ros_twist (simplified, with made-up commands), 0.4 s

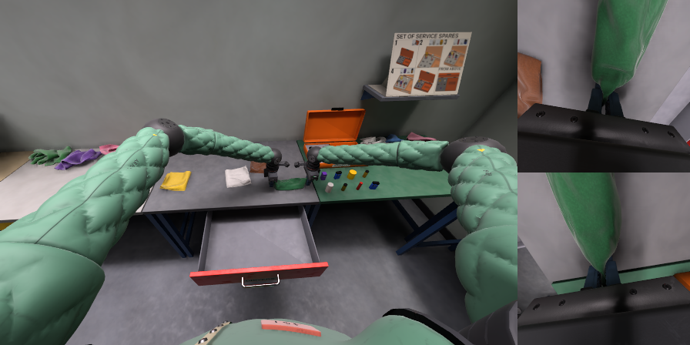R 809 -360 817, 0 0 -100, 100 1 0, 9. L 816 -143 817, 0 0 -100, -100 2 0, 8. Base. Head -5 44. Camera 150 -13 1579, 71 -6 -70, -9 -100 0

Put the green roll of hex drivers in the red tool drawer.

right_twist: {linear: {x: 0.002, y: -0.003, z: 0.043}, angular: {x: 0.00, y: 0.00, z: -0.05}}
right_gripper: {position: 0.004}
left_twist: {linear: {x: -0.002, y: 0.007, z: 0.044}, angular: {x: 0.00, y: 0.00, z: 0.00}}
left_gripper: {position: 0.004}
cmd_vel: {linear: {x: 0.000, y: 0.000}, angular: {z: 0.000}}
head: {pan: 0.00, tilt: 0.00}
